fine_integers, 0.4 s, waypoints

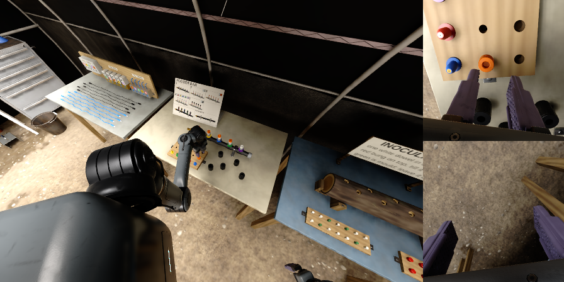R 468 -163 925, 0 0 -100, 0 100 0, 94. L 243 543 909, 0 -1 -100, 86 51 0, 35. Base. Head 73 55. Camera 180 69 1719, 16 55 -82, 96 -29 0
46829,-16336,92533,1,-31407,1,9400,24304,54303,90900,15608,27257,-92,3545,0,0,0,12815,9577

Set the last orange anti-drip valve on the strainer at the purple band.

46857,-16306,92532,0,-31416,0,9400,22959,54111,88925,15621,27261,-101,3545,-9,8,0,12814,9578
